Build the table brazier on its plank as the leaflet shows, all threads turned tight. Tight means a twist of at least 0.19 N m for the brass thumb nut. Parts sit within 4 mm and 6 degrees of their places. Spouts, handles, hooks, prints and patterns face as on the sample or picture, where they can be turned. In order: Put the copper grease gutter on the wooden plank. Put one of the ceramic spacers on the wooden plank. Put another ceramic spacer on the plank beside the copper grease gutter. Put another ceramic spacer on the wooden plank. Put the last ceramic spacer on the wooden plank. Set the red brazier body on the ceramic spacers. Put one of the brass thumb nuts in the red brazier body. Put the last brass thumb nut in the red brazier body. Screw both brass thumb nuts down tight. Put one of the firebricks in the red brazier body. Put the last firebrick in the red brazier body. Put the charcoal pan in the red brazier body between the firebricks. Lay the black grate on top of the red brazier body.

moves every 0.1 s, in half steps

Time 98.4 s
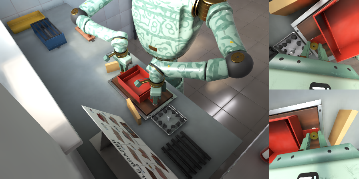C552 R476695434501600500441501581026e419633479 L515695383500600500521500598026e581618362

R500500500499586502500 L500498500500586500500
R500498500499542502500 L500498500500542500500
hold
hold
R500498500499500502510 L500498500500500500510
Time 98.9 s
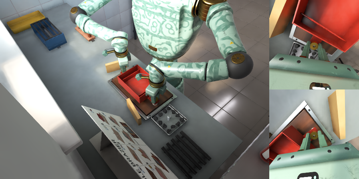C552 R476695434501600500477500597026e418631479 L515695383500600500557500582026e582619362

R500498500499500502508 L500498500500500500508
hold
R500500500
R500500500500492500500e503508502 L502500501500492500500
R500500500502454501500e502512504 L502500501500454500500
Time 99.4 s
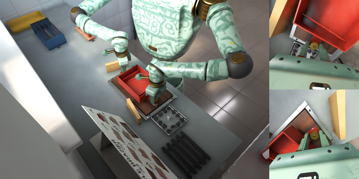C552 R475695434501600500475501597034e418632479 L515695383500600500555500583034e582618362

R500500503502412501500 L502500501500412500500e494486498
R502500501500394500500 L500498500500392500500
R500500500500390500500 L499498502500390500500
R500498500502390501500e503514505 L500500503500390500500
R500498500502390501500 L502500501500390500500
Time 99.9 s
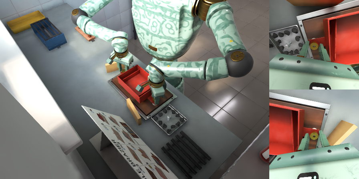C552 R475695434500600500407500538034e419635480 L515695383500600500466500594034e581616362

R502500501500390500500 L500498500500390500500
R499500502500390500500 L500498500500390500500
R500500503502388501500e503514505 L500498500500390500500
R502500501502388501500 L502500501500388500500
R502498501500390500500 L502500501500390500500
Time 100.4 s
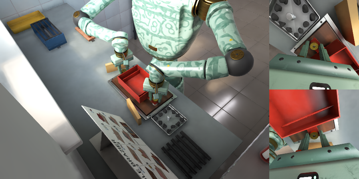C552 R476695434501600500420500440034e420638481 L515695383500600500402500520034e580614362

R500498500500390500500e503516505 L500498500500390500500
R500500500502388501500 L500498500500388500500
R500500500502390501500 L502500501501388498500e491486498
R502500501500390500500 L502500501501390498500
R500500503500390500500e508518509 L499498502500390500500
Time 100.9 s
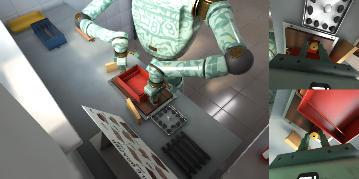C552 R476695434501600500510500400034e421642482 L515695383500600501432500426034e579612361

R500498500500390500500 L499498502500390500500
R500500500500388500500 L500498500500390500500
R500500500500388500500e506516505 L502500501500388500500
R500500503502390501500 L500500503500388500500
R502498501500390500500 L499498502500390500500
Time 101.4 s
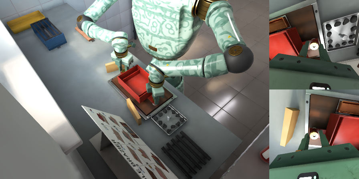C552 R475695434500600500590500457034e423646484 L515695383500600500529500404034e578610361

R502498501500390500500e509518507 L500498500500390500500
R502500501500388500500 L500500500500388500500
R500500500500388500500 L500500500500390500500
R500500500500390500500e511516506 L502500501500390500500
R502500501502390501500 L502498501502390501500
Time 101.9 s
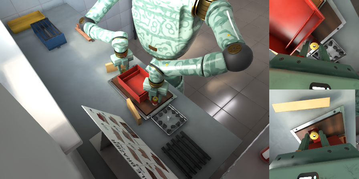C552 R475695434501600500583500555034e425650486 L515695383500600500597500474034e577608361

R502498501502390501500e511518506 L500498500502390501500
R500498500500396500500 L500498500500396500500
R500500500501434498500 L500500500500434500500
L500500503500476500500
L502500501
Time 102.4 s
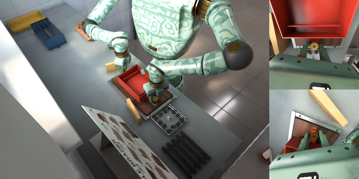C552 R475695434501600500528499596034e427653487 L515695383499600500590500543034e576607361

R502500501499500502466 L502498501500502500466
hold
hold
R500498503
R500498503500508500500 L500500500500508500500
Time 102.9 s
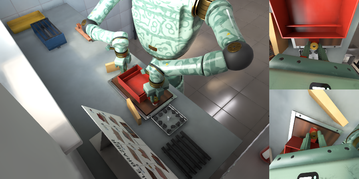C552 R475695434500600500528500596025e427653487 L515695383499600501590500543025e576607361

R500498503500546500500 L500500500500546500500
R499498502500588500500 L500500500500586500500e500500500
R499498502498608499500 L500500500500606500500
R499498502498612499500e492488497 L500500500500610500500
R500498503500612500500 L500500500500612500500
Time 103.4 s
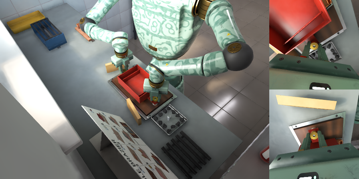C552 R475695434501600500585499553025e425650486 L515695383500600501596500471025e577608361

R500498503499612502500 L500500500500612500500
R500498503499612502500 L500500500500610500500
R500498503499612502500e492488497 L500500500500610500500
R500498503499614502500 L500500500500610500500
R500498503499612502500 L500500500500610500500
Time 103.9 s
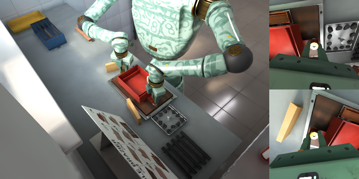C552 R475695434501600501589499454025e423646484 L515695383500600501524500403025e578610361

R502498501499612502500 L500500500500610500500
R502498501499612502500e495486496 L500500500500610500500
R502498501499612502500 L500500500500612500500
R502498501499612502500 L500500500500612500500
R500498500499612502500 L500500500502610501500
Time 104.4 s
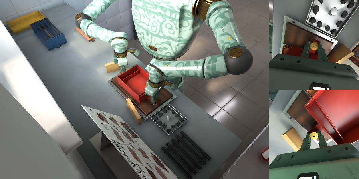C552 R475695434502600500507500400025e421642483 L515695383500600500430500429025e579613362

R500498500499614502500e495488493 L500500500502612501500e503504500
R500498500499612502500 L500500500500612500500
R500498500499610502500 L500500500500612500500
R500498500500612503500 L500500500500612500500
R500498500500612503500e499488492 L500500500500610500500
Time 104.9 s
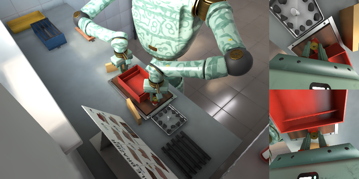C552 R475695434502600500418501443025e420638482 L515695383500600500403500524025e580614362

R500498500500612503500 L500500500500610500500
R500498500500610503500 L500500500500610500500
R500498500500610503500 L500500500500610500500
R500498500500610503500 L500500500500612500500
R498498499500610503500e499490492 L500500500500612500500
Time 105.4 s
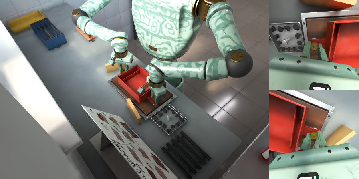C552 R476695434501600500409501541025e419635480 L515695383500600500471500596025e581617362

R498498499500612503500 L500500500500610500500
R498498499500612503500 L500500500500610500500e503502500
R498498499500602500500 L500500500500604500500
R498498499500564500500 L500500500500566500500
R498498499502524501500 L500500500500524500500
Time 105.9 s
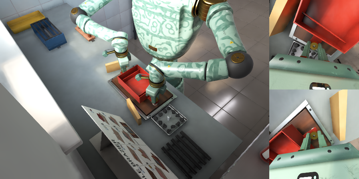C552 R476695434501600500474501597025e418632479 L515695383499600500556500583025e581618362

hold
hold
hold
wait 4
R498498499500500500510 L500502500500500500510
hold
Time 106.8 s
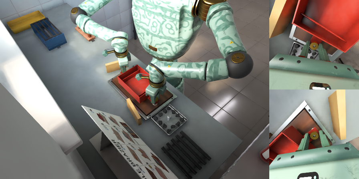C552 R475695434501600499477501597035e418632479 L515696383499600500557500582035e581618362

R499498502502498501500
hold
R502500501500476500500 L502498501500476500500
R502500501500434500500 L500498500500436500500
R502500501502406501500e503514505 L500498500500406500500
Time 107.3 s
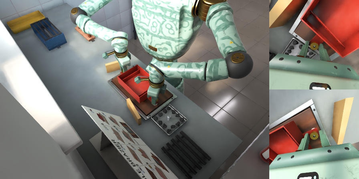C552 R475695434501600500447500585035e418632479 L515696383500600500529500596035e581618362

R502500501502396501500 L500500500500396500500
R502500501500396500500 L502500501500394500500
R500498500500394500500 L502498501500394500500
R500498500500394500500e503514505 L500498500500394500500
R502500501502394501500 L500498500500396500500
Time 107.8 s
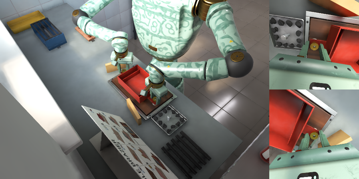C552 R475695434501600500400501504035e419636480 L515696383500600500437500578035e581616362

R500500503502394501500 L500500503500396500500e494488498
R500500500500394500500 L500500503500394500500
R499500502500396500500e505516507 L500498500500394500500
R500500500502394501500 L500498500500394500500
R502498501502394501500 L500498500500394500500
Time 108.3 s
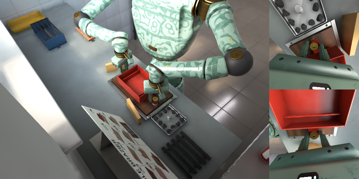C552 R475695434500600500442500419035e420639482 L515696383500600500400500491035e580614362

R502498501500394500500e505514507 L502500501500394500500
R500500500500394500500 L502500501500394500500
R500500500500394500500 L500498500500394500500
R500500500500396500500e506514505 L500498500501396498500
R502500501500396500500 L500500500501394498500
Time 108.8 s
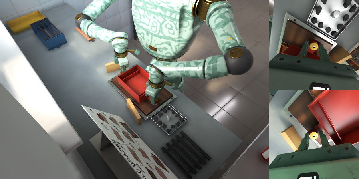C552 R475695434501600500535500406035e422643483 L515696383500600501453501412035e579612361

R500500503500396500500 L500500503500396500500
R500498500500394500500e506516505 L500498503500396500500e494488498
R500498500502394501500 L502498501500394500500
R502500501502394501500 L500500500500394500500
R502500501500396500500e509516507 L500500500500396500500
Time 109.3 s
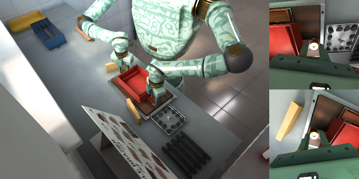C552 R475695434500600500597500477035e423646484 L515696383500600501547501412035e578610361

R502500501500396500500 L500498500500396500500
R499498502500394500500 L500498503500394500500
R500500503500394500500e508516506 L500500503500394500500
R500500500500394500500 L500500500500394500500
R500500500501394498500e511518506 L500498500500394500500
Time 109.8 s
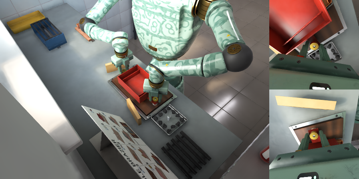C552 R475695434501600500573500568035e425650486 L515696383500600500599500490035e577608361

R500498500500418500500 L500498500500418500500
R502500501500460500500 L500498500500460500500
hold
L502500501
R500498500500500500465 L502500501500500500465
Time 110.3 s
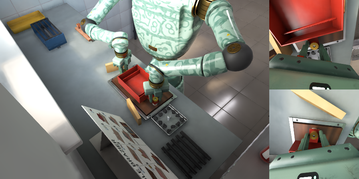C552 R476695434501600500552500585035e426652486 L515696383500600500599500517034e576608361

hold
hold
hold
R502498501500524500500 L500498500500524500500
R502498501500566500500 L500500500500564500500
R502498501500594500500e492488497 L500500500500594500500
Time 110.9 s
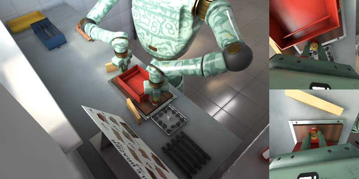C552 R475695434501600500570499572025e425651486 L515696383500600500600500495025e577608361

R502498501499602502500 L500498500500604500500
R502498501499604502500 L500498500500606500500
R500498500499606502500 L500498500500606500500e503502500
R500498500499604502500 L500500500500604500500
R500498500499604502500e495490496 L500500500500604500500
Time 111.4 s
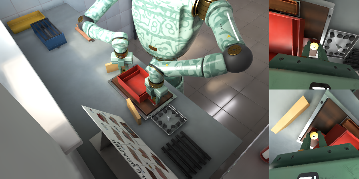C552 R475695434501600500599499484025e423647484 L515696383500600500553500415025e577610361

R500498500499604502500 L500500500500604500500
R500498500499606502500 L500500500500606500500
R500498500499604502500 L500500500500606500500
R500498500499606502500 L500498500500606500500
R500498500499606502500e497490495 L501498498500606500500
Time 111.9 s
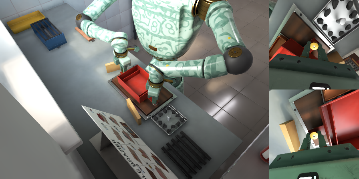C552 R475695434501600500542500409025e422643483 L515696383500600500459500409025e578612361

R500498500499606502500 L501498498500606500500
R500498500499604502500 L501500498500604500500
R500498500499604502500 L501500498500604500500
R500498500500606503500 L501500498500606500500
R500498500500606503500e498490493 L501498498500606500500e500500500
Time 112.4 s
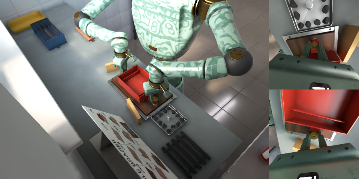C552 R476695434502600500448501414025e420640482 L515696383500600500401500483025e580614362

R500498500500604503500 L501498498500606500500
R500498500500604503500 L501498498500604500500
R500498500500606503500 L501498498500604500500
R500498500500606503500 L501500498500604500500
R500498500500604503500e499490494 L500500500500606500500
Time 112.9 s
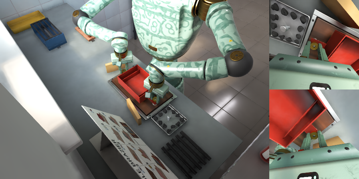C552 R476695434501600500400501495025e419636481 L515696383500600500431500572025e580616362

R500498500500604503500 L500500500500606500500
R500498500500606503500 L500500500500606500500
R500498500499610502500 L500500500500608500500
R500498500500612500500 L500500500500610500500
R500498500500612500500 L502500501500612500500
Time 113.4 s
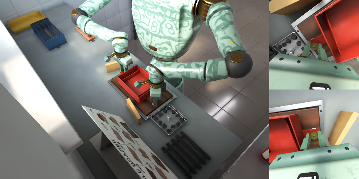C552 R476695434501600500436501577025e419633479 L515696383500600500517500599025e581618362

R500498500500592500500e498494496 L503500502500592500500
R500498500500550500500 L502500501500552500500
hold
hold
R500498500500506500510 L500500503500506500510
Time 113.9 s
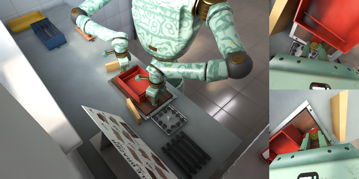C552 R475695434500600500470500595027e419633479 L515696383500600500553500585026e582619362

R500498500500506500509 L500500503500506500509
hold
R502500501
R502496501 L502494501
R502480501 L502478501e502480497
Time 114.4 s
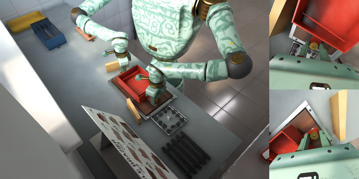C552 R475695434501600500473500596036e419632479 L515696383500600500555500583035e582619362

R500462500 L500460500
R500446500 L500444500
R498440506 L500440500500496500500
R482454532500498500500 L498456496500486500500
R464480561500496500500 L496480492500474500500
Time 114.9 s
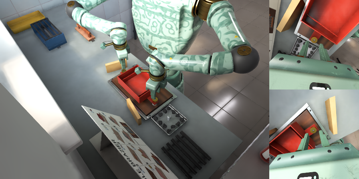C552 R474683437500600500472500596036e415623479 L515683383499600500552500586035e583611362

R453498575500494500500e463504585 L495490491500466500500
R452508570500492500500 L495492491500464500500
R463510553502492501500 L494492488500464500500
R477508533 L494492488500464500500
R488506516503498500500 L492492488500464500500
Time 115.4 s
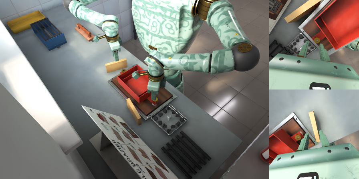C552 R464684452500600500467500594036e408624499 L514681380499600500521500598035e582608361

R496502505 L490492490500464500500
L489494491500462500500
L489494491500462500500
L488494493500464500500
L487494494500466500500
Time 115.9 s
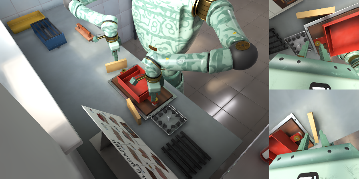C552 R463684453501600500466500594036e408624499 L510680377499600500486500599035e579606361

L487496494500464500500
L485496493500464500500
L485496493500464500500e482486501
L487496494500464500500
L487498494500464500500
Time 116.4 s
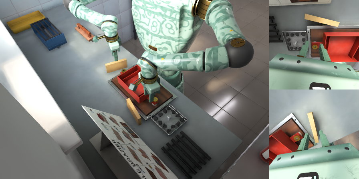C552 R463684453501600500466500594036e408623499 L506679375500600500454500589035e575604361

L487498494500464500500
L485498493500464500500
L484498495500464500500
L485498496500464500500
L485498496500464500500
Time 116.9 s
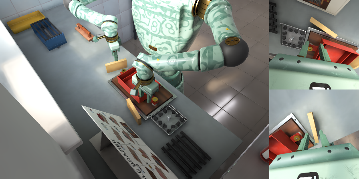C552 R463684453501600500466500594036e408624499 L502678374500600500427500568035e571602362

L484500495500464500500
L484500495499464502500
L485500493499464502500
L484502495500464500500
L484502495500464500500
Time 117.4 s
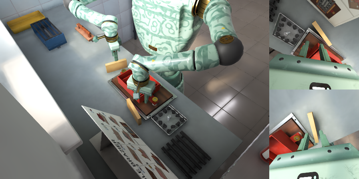C552 R463684453501600500466500594036e408624499 L498679372500600500408499540035e567601362

L485502496500464500500
L485504496500464500500e479490504
L485506496500464500500
L484504495500464500500
L485506496500464500500
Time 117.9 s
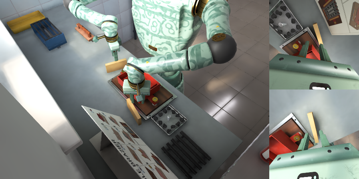C552 R463684453501600500466500594036e408624499 L494680370500600500400500507035e561600363

L486508499500464500500
L486510499500464500500
L486510499500464500500
L487510500498464499500
L489512501500466500500
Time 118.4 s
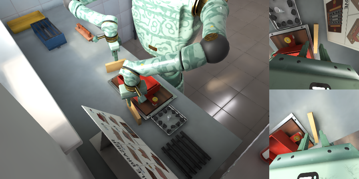C552 R463684453501600500466500594036e408624499 L490683370500600500404500473035e556600364

L492512501500470500500
L494508501500478500500
L496504502500486500500
L499502502500492500500
hold
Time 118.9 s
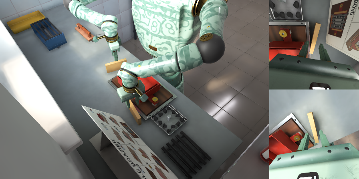C552 R463684453501600500466500594036e408624499 L488685370500600501410501455035e554601365

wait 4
R500500503 L502498501
hold
hold
hold
L500514500
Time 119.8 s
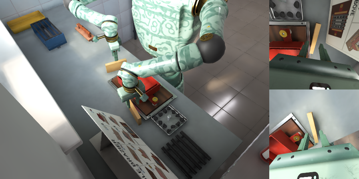C552 R463684453501600500466500594036e408624500 L488685370500600501410500455035e554601365

L502530501
L500536503e492518501
L500534500499500502500e492516501
L500530500
L502524501
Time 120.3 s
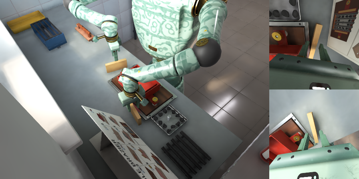C552 R463684453501600500466500594036e408624500 L488694370500600500411500455035e553606365

L502512501
L502504501
hold
L500498500500500500465
L500498500
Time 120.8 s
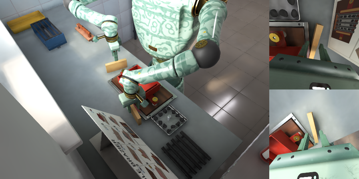C552 R463684453501600500466500594036e408624500 L488695370500600500411500455020e552607365

hold
hold
L500496503
L500480503
L502460501500498500500
L499454502500488500500
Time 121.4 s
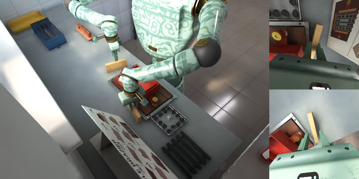C552 R463684453501600501466500594036e408624500 L488692370500600500411500455016e553604365

L498456503500476500500
L499462504500470500500
L499464504500466500500
L499464507500464500500
L501464508500462500500
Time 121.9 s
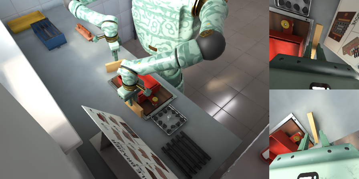C552 R463684453501600501466500594036e408624500 L488682371500600500427500432016e554597365

L502466507500462500500e498466506
L507466508500464500500e499462507
L508466509500464500500
L510468510500464500500
L511470512500464500500
